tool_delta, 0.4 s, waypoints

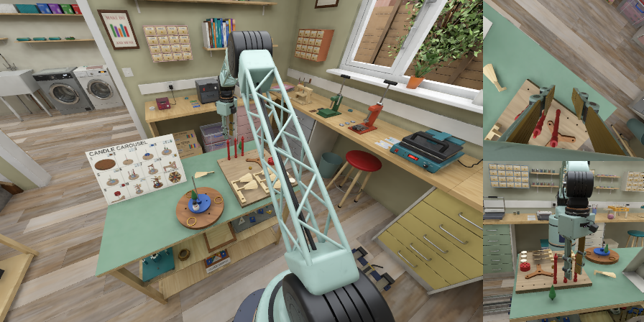R -92 604 1001, 0 100 -2, 57 2 82, 49. Base. Camera 758, 0 65 76, 100 0 0

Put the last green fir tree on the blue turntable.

R458566528498501500500 B500500500
